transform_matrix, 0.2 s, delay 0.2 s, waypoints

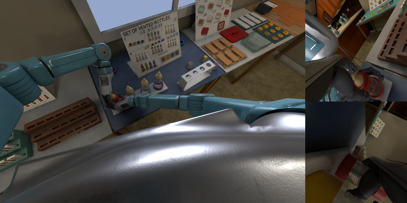R 436 153 64, 80 54 -28, -56 83 0, 56, tips 15 10 124, 21 85 125, 5 76 125. L 406 135 142, 0 0 -100, 99 -14 0, 69, tips 16 -4 125, 21 -87 126, 4 -89 125. Base. Camera 96 -15 646, 41 -10 -91, -25 -97 0
right matrix: -0.231 -0.559 0.796 0.436 -0.156 0.829 0.537 0.153 -0.960 0.000 -0.279 0.064; gripper: 0.056; thumb: 0.015 0.010 0.124; index: 0.021 0.085 0.125; middle: 0.005 0.076 0.125
left matrix: 0.141 0.990 0.003 0.406 0.990 -0.141 -0.002 0.135 -0.002 0.003 -1.000 0.142; gripper: 0.069; thumb: 0.016 -0.004 0.125; index: 0.021 -0.087 0.126; middle: 0.004 -0.089 0.125
base: 0.000 0.000 0.000

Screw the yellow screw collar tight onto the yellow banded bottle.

right matrix: -0.235 -0.568 0.789 0.399 -0.156 0.823 0.546 0.131 -0.959 0.005 -0.282 0.074; gripper: 0.085; thumb: 0.015 -0.003 0.124; index: 0.020 0.097 0.126; middle: 0.004 0.096 0.126
left matrix: 0.028 1.000 0.004 0.431 1.000 -0.028 -0.002 0.149 -0.002 0.004 -1.000 0.192; thumb: 0.015 -0.005 0.125; index: 0.021 -0.088 0.126; middle: 0.004 -0.088 0.125
base: 0.000 0.000 -0.001
